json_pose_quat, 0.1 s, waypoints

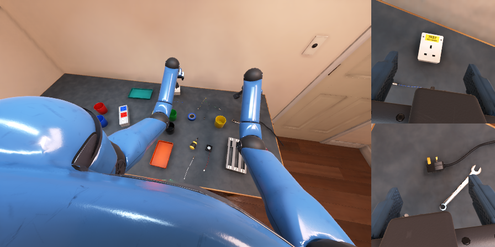R 744 -143 208, 39 -31 -87, -62 -79 0, 94. L 760 377 191, 53 24 -81, 41 -91 0, 94. Base. Camera 95 26 761, 50 20 -84, 38 -93 0
{"right": {"position": [0.744, -0.143, 0.208], "rotation": [0.084, 0.913, -0.316, 0.244], "gripper": 0.094}, "left": {"position": [0.760, 0.377, 0.191], "rotation": [0.065, -0.931, -0.199, -0.300], "gripper": 0.094}, "base": [0.000, 0.000, 0.000]}

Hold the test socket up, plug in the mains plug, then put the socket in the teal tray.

{"right": {"position": [0.744, -0.143, 0.160]}, "left": {"position": [0.760, 0.377, 0.142], "rotation": [0.065, -0.931, -0.199, -0.298]}, "base": [0.000, -0.001, 0.000]}
